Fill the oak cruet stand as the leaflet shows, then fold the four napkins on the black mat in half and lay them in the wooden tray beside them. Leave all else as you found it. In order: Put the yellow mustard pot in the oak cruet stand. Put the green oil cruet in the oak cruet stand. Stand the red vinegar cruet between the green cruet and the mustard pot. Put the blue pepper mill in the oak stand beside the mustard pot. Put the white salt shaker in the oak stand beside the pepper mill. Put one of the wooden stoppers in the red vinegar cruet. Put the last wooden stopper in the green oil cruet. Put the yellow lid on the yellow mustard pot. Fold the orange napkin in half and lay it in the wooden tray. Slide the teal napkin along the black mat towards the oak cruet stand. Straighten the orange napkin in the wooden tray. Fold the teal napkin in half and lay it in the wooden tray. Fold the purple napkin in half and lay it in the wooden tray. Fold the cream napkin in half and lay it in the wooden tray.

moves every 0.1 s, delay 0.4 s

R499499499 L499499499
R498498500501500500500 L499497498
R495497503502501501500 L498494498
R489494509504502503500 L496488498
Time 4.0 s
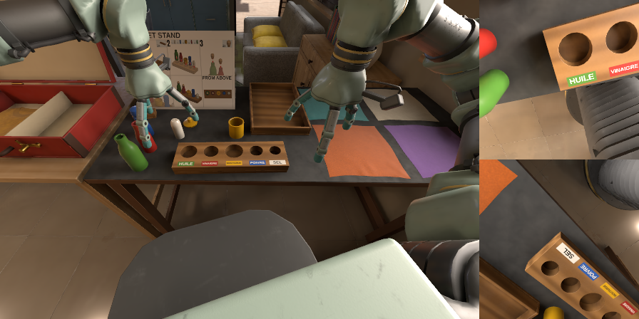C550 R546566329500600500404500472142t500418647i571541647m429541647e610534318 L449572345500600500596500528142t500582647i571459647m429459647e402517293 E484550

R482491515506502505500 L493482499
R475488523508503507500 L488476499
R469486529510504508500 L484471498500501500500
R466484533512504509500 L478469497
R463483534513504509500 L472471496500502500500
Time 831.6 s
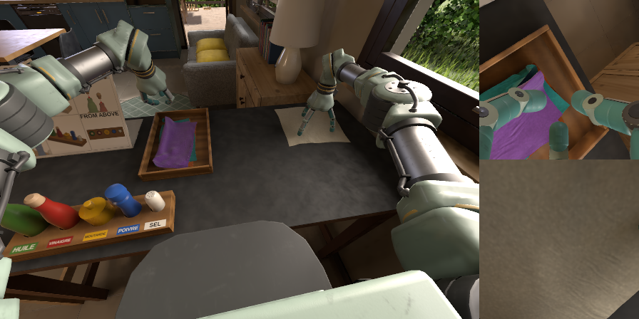C548 R575613403500600500518500402142t500418647i570541647m429541646e579549332 L426582401488586549487449585026t500521647i518489647m482489647e405538307 E490548

hold
hold
R499503496m499499500
R498503496
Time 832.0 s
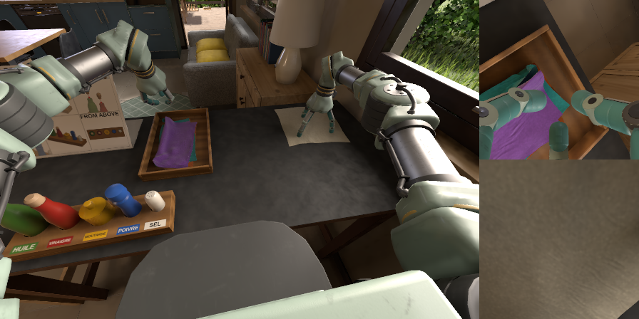C548 R575615403500600500518500402142t500418647i571541647m430541646e579550332 L426582401488586549487449585026t500521647i518489647m482489647e405538307 E490548

R497502495
R496502494
R495502493i499501501
R494502492m498500500
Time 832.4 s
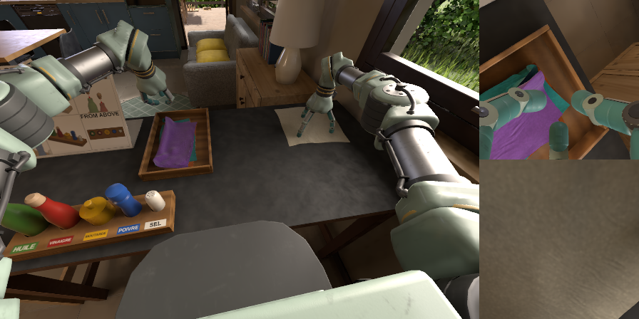C548 R575615404500600501518501402142t500418647i571541646m430541646e579550333 L426582401488586549487449585026t500521647i518489647m482489647e405538307 E490548

R494503492
R493503492t500502500m495502499
R493503493t500501500i498500501m493504498
R492503493m492505497
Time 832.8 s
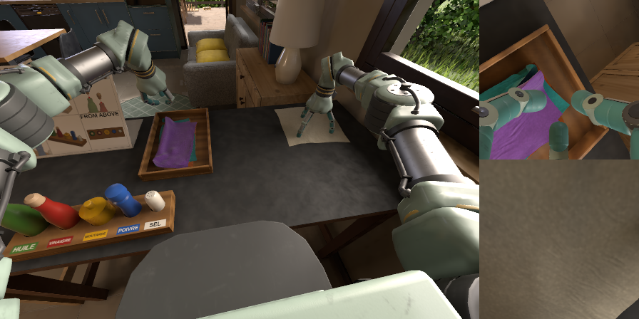C548 R574615403500600500518500402142t500417646i573541646m432539648e581549332 L426582401488586549487449585026t500521647i518489647m482489647e405538307 E490548

R493503493t500499500i497500501m493505497
R492503492i496500501
R492503492i496500501m494505496
R492503492i495500501
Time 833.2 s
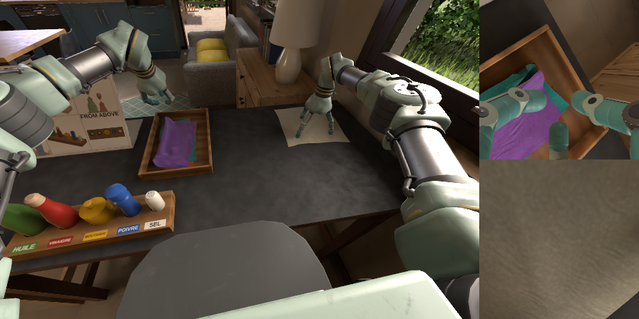C548 R572615401499600500518500402142t500418646i573541646m430539648e583549331 L426582401488586549487449585026t500521647i518489647m482489647e405538307 E490548

R492503492
R493503492m495504497
R493502493t500502501
R493502493t500503501i494500502m500501500
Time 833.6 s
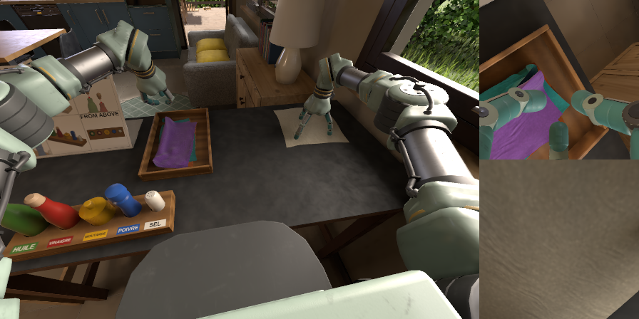C548 R571615400500600500518500402142t500417646i573541646m429540647e586548330 L426582401488586549487449585026t500521647i518489647m482489647e405538307 E490548

R492501493
R492502492t500505502m501500501
R493502492m501500501
R493502492i494499502
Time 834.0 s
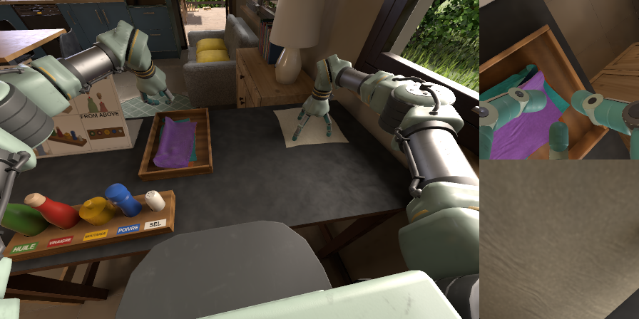C548 R570615398501600501518501402142t500415646i573541646m425544645e588548329 L426582401488586549487449585026t500521647i518489647m482489647e405538307 E490548

R493503492t500503501m499501499
R493503492i496499502
R493504492i496499502m496503498
R493504492m494504497
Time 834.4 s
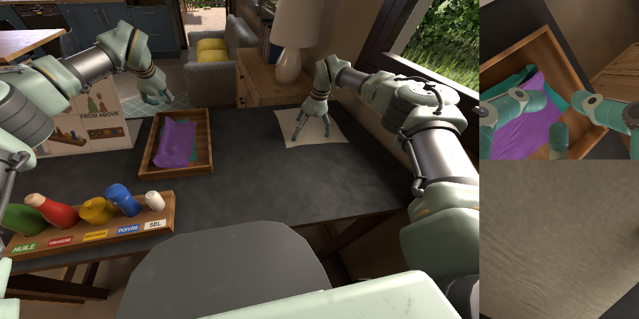C548 R568615397500600500518500402142t500419647i570542646m430540647e589548329 L426582401488586549487449585026t500521647i518489647m482489647e405538307 E490548

R493504492t500501500m494504497
R493504493t500499500i496500502m493504497
R494504494m493504497
R495504494i495500501m493504497
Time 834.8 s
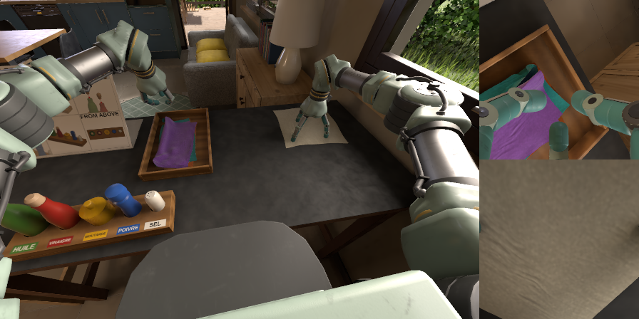C548 R566614395500600500518500402142t500420647i571541647m432539648e590548328 L426582401488586549487449585026t500521647i518489647m482489647e405538307 E490548

R496503495
hold
Ri493501502m499500500
Ri493501502m501500500
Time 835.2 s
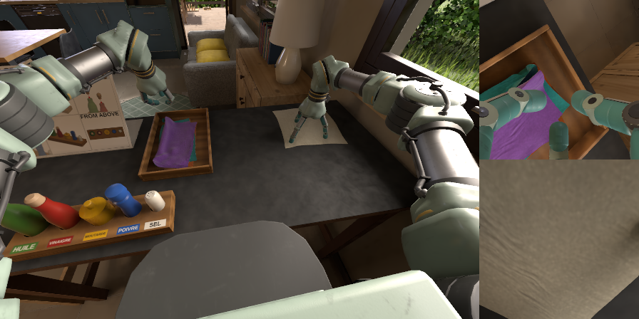C548 R565615394501600501518500402142t500418647i573540647m426543645e590548328 L426582401488586549487449585026t500521647i518489647m482489647e405538307 E490548

Rm502499501
hold
Rt500502500i492501502m503498502
Rm493504496
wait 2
Rm494503496
Rm494503496
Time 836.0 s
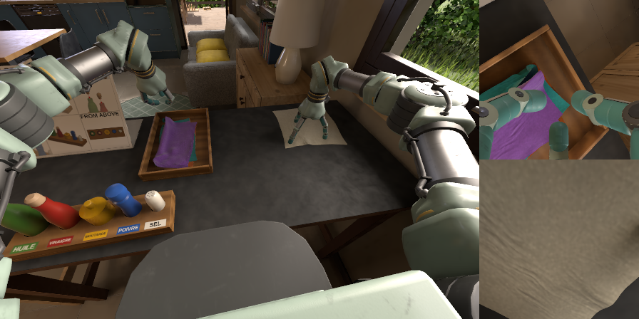C548 R565615394501600501518501402142t500417646i571541646m426543645e591548328 L426582401488586549487449585026t500521647i518489647m482489647e405538307 E490548

Rm495503496
hold
hold
hold
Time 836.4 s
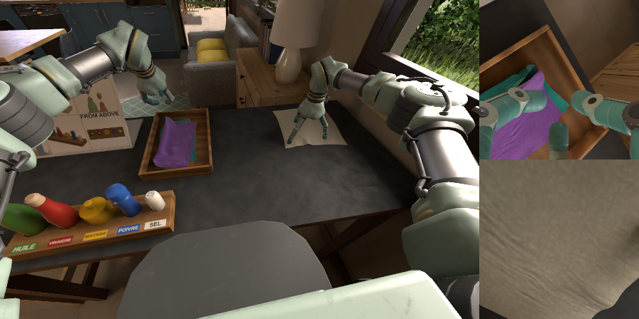C548 R565615394501600501518501402142t500417646i571542646m418548640e591547328 L426582401488586549487449585026t500521647i518489647m482489647e405538307 E490548

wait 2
R497502496
R496502494
R494502493
R492501491
R491501490
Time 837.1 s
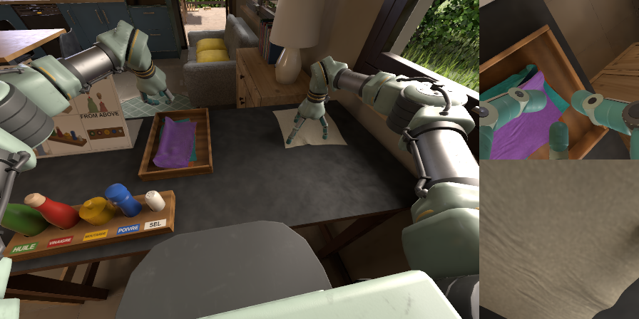C548 R565615394501600501518500402142t500417646i571542646m414550637e591547328 L426582401488586549487449585026t500521647i518489647m482489647e405538307 E490548

R490501489
R490501489
R489501489
R489501489
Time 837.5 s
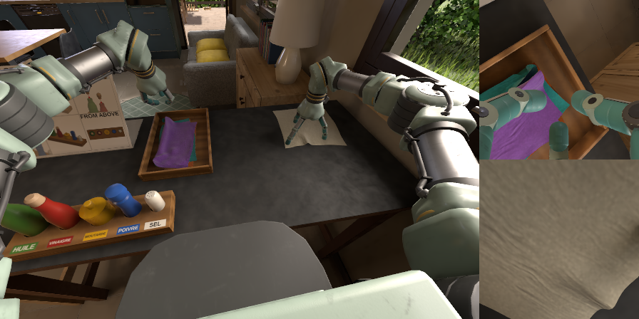C548 R563615393501600501518501402142t500417646i572541646m414550637e592547327 L426582401488586549487449585026t500521647i518489647m482489647e405538307 E490548

R489501489
R489501489
R489501489
R490501489
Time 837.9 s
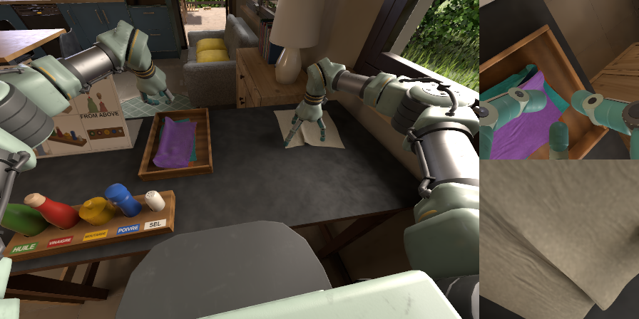C548 R561615390501600501518501402142t500417646i571542646m414550637e593547327 L426582401488586549487449585026t500521647i518489647m482489647e405538307 E490548

R490501489
R490501489
R491501489
R492501490
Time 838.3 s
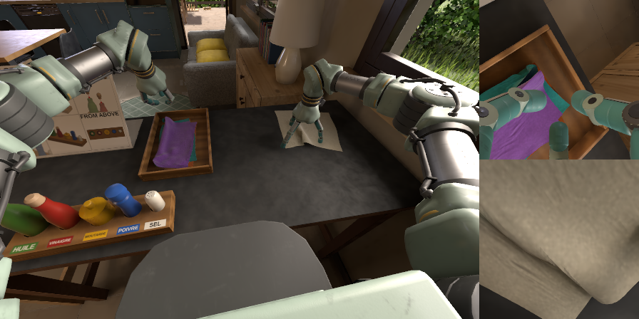C548 R558615388501600501518501402142t500417646i571542646m414550637e593547327 L426582401488586549487449585026t500521647i518489647m482489647e405538307 E490548

R494501492
R495501494
hold
hold
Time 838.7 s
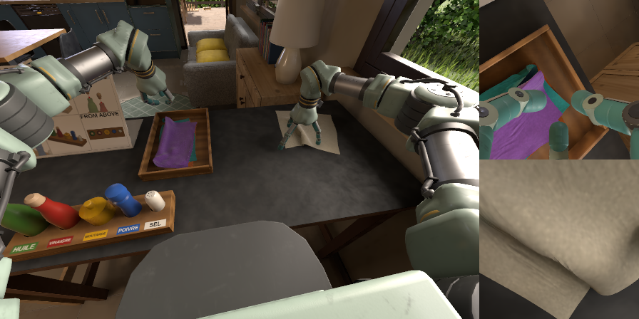C548 R555615385501600501518501402142t500418646i571542646m414550637e594547326 L426582401488586549487449585026t500521647i518489647m482489647e405538307 E490548

hold
R498500497t500505501i495497501m519489510
R498498497t500512501i489493501m526485510
R499495497i488493501
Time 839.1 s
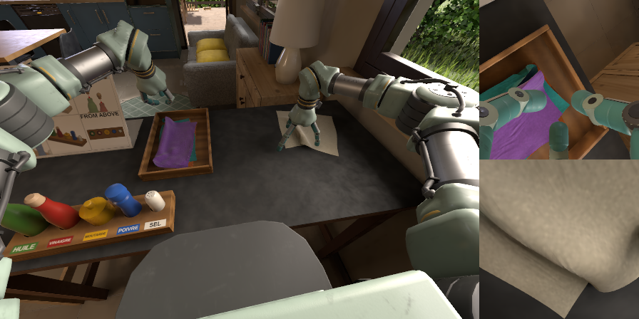C548 R554615384501600501518501402142t500418646i571542646m414550637e594547326 L426582401488586549487449585026t500521647i518489647m482489647e405538307 E490548

R500492498501500501500t500510500i489493500m515491502
R500488498t500506500i490494500m511493500
R500484499502500501500i490494500m510494500
R500482499502501500500t500503500i496497500m505497500
R502482500503501500500t500504500i496498500m505497500
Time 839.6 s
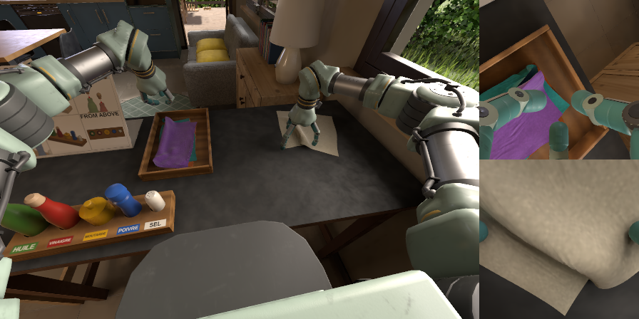C548 R554614384500600501518500402125t500429647i560535647m439536647e595547326 L426582401488586549487449585026t500521647i518489647m482489647e405538307 E490548

R503482500504502500500t500507500i498499500
R504481500504502501500t500502500i497498500m503498500
R505480500505503501500t500504500i491494500m509495500
R506480500506503502500t500504500i499500500m500500501
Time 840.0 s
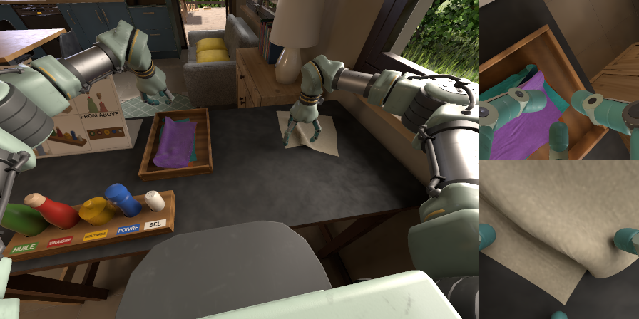C548 R554609384500600503517503402109t500434647i552530647m447530646e596544325 L426582401488586549487449585026t500521647i518489647m482489647e405538307 E490548

R507480500506503501500t500503500i499500500m501500500
R507480501506504501500t500503500i504503500m496502500
R507480501506504501500
R507481501506504502500m498501500
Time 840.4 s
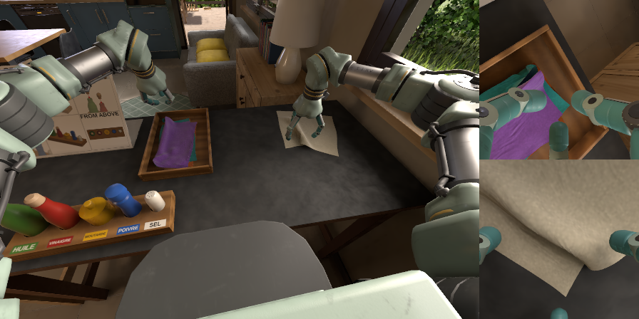C548 R555604384499600508515508401096t500439647i546526647m454527647e599542323 L426582401488586549487449585026t500521647i518489647m482489647e405538307 E490548

R506482500506503502500
R505483500505503502500
R504487500504502501500
R503490500
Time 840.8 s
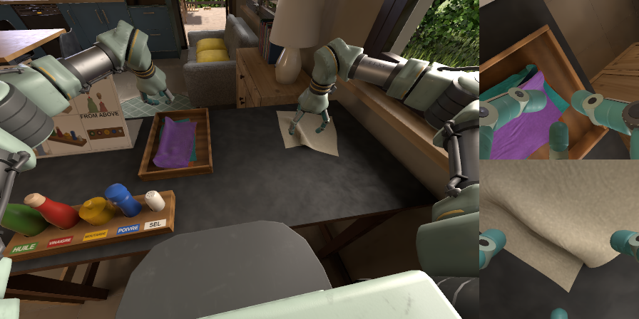C548 R558598385498599515510515402099t500442647i550529647m450529647e603540320 L426582401488586549487449585026t500521647i518489647m482489647e405538307 E490548

hold
hold
hold
hold
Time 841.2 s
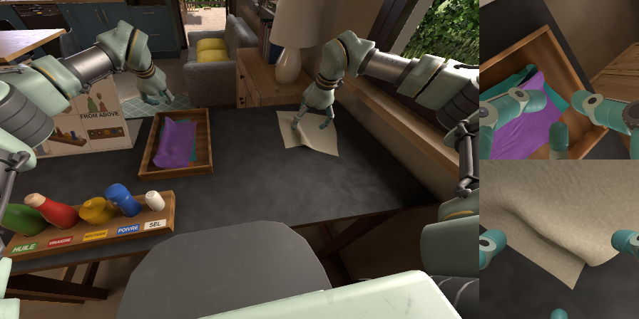C548 R560594386497598520507520402100t500442647i550529647m450529647e605539318 L426582401488586549487449585026t500521647i518489647m482489647e405538307 E490548

hold
R499498498
R498498498
R497498498
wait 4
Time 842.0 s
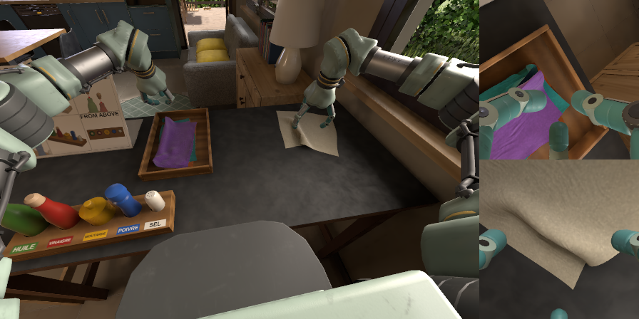C548 R560593386497598520507520402100t500442647i550529647m450529647e605538318 L426582401488586549487449585026t500521647i518489647m482489647e405538307 E490548

R499500499501500500500
R499502501
R499506504
R499509506501500499500
R499513509502500499500
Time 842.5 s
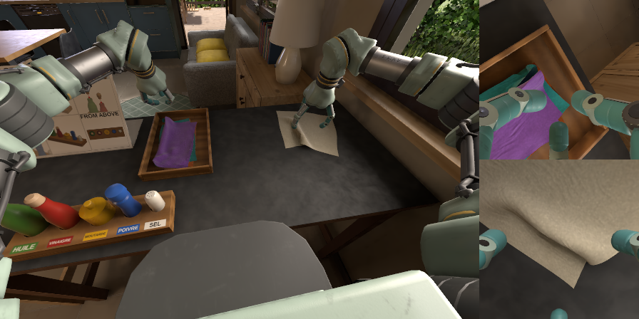C548 R559593386497598520507520402100t500442647i550529647m450529647e605538318 L426582401488586549487449585026t500521647i518489647m482489647e405538307 E490548

R498515511503499499500
R498516512
R498517512503499499500
R499517511
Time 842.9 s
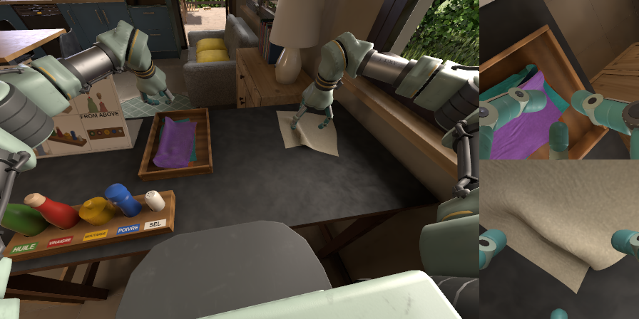C548 R559596388497598521507522403100t500442647i550529647m450529647e604540319 L426582401488586549487449585026t500521647i518489647m482489647e405538307 E490548

R499515509503500499500
R499513506
R499512503
R499511501
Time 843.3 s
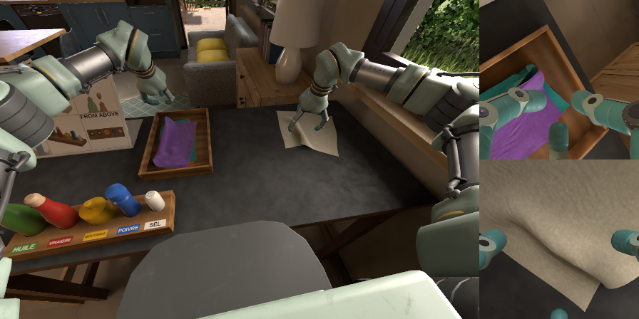C548 R559602392498597524509524403100t500442647i550529647m450529647e602543321 L426582401488586549487449585026t500521647i518489647m482489647e405538307 E490548

R499510500
R499509499
R499509499
R500509498
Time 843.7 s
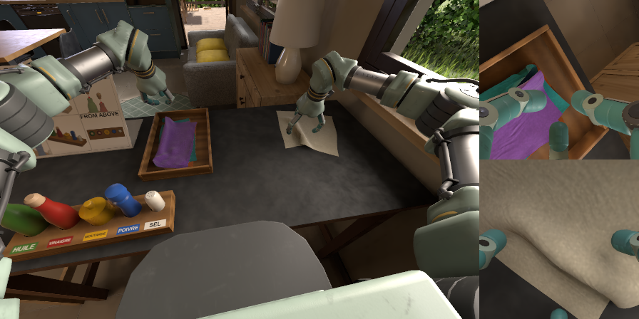C548 R559607394498597525509526404100t500442647i550529647m450529647e602546322 L426582401488586549487449585026t500521647i518489647m482489647e405538307 E490548

R500507499
R500505499
R500503499
hold
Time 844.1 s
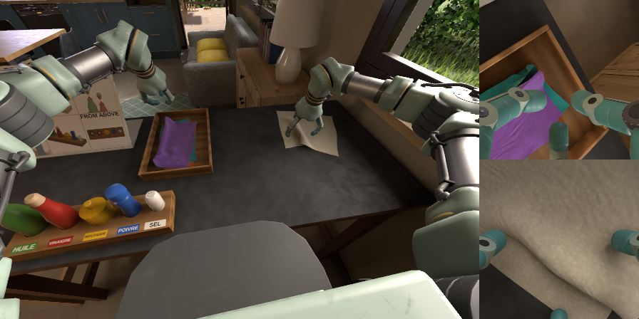C548 R559610394498597526509526404100t500442647i550529647m450529647e601548322 L426582401488586549487449585026t500521647i518489647m482489647e405538307 E490548

hold
hold
Ri493496500m507496500
hold
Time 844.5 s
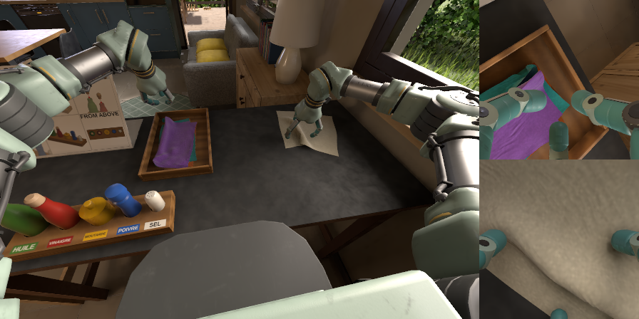C548 R559612394498597526509526404100t500442647i550529647m450529647e601549322 L426582401488586549487449585026t500521647i518489647m482489647e405538307 E490548

Ri497498502m503499502
Ri497498502m503499502
Ri497498502m503498502
Rm503498502
Ri496498501
